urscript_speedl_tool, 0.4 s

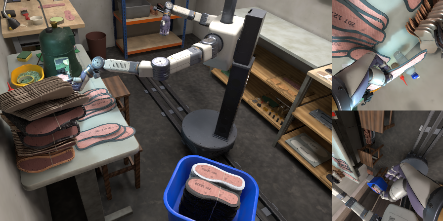R 20 784 1842, -4 -2 -100, -14 99 -1, 47, tips 15 15 124, 21 77 125, 5 77 125, -12 78 122, -27 80 109. L -489 799 1095, -96 -5 -27, 2 -99 12, 0, tips 15 -35 124, 21 -49 125, 4 -51 124, -13 -46 121, -28 -49 109. Base. Camera 1706, 4 65 76, 100 -6 0

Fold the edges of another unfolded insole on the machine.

speedl(in_tool([0.000, 0.000, 0.000, 0.00, 0.00, 0.00]), a=5) # right
rq_move(130) # right
set_thumb([0.000, 0.000, 0.000]) # right
set_index([0.000, 0.000, 0.000]) # right
set_middle([0.000, 0.000, 0.000]) # right
set_ring([0.000, 0.000, 0.000]) # right
set_little([0.000, 0.000, 0.000]) # right
speedl(in_tool([-0.010, 0.003, -0.008, -0.04, -0.31, -0.02]), a=5) # left
rq_move(254) # left
set_thumb([0.000, 0.000, 0.000]) # left
set_index([0.000, 0.000, 0.000]) # left
set_middle([0.000, 0.000, 0.000]) # left
set_ring([0.000, 0.000, 0.000]) # left
set_little([0.000, 0.000, 0.000]) # left
set_base([0.000, 0.000, 0.000])
